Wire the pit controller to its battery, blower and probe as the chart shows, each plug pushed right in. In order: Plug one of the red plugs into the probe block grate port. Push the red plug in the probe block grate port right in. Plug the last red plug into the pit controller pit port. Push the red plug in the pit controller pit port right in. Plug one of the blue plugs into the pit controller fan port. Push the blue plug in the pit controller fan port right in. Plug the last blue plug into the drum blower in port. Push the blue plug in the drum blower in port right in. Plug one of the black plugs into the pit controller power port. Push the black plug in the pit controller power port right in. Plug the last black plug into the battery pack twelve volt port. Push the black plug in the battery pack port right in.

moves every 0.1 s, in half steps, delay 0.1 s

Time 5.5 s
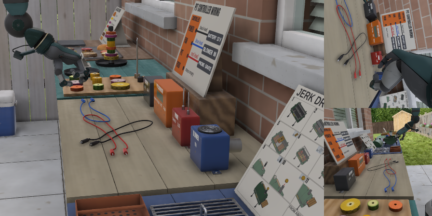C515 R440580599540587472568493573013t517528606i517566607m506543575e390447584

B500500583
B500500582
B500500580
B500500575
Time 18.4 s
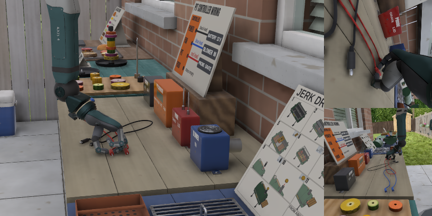C515 R466630588514588454598493517005t516532606i518559608m506543574e424497606

hold
Ri501495500
Ri501495500
R498504498500500500500t501503500i501497499
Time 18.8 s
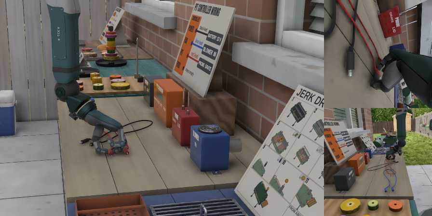C515 R467630588514588454598493517005t517530606i519555608m506543574e424497606

Rt501511496i501492494m500500497
Rt502518492i503486490
Rt502518490i504483487m500500497
R500504500t503519489i505480486m500500497
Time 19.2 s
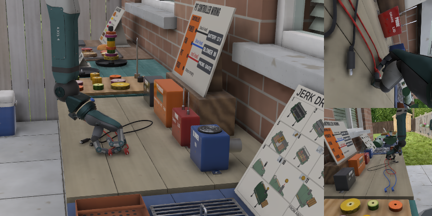C515 R466630587514588454598493517002t517533606i519555608m506543572e424497606

Rm500500497
Rm500500497
hold
R502506500m500500497
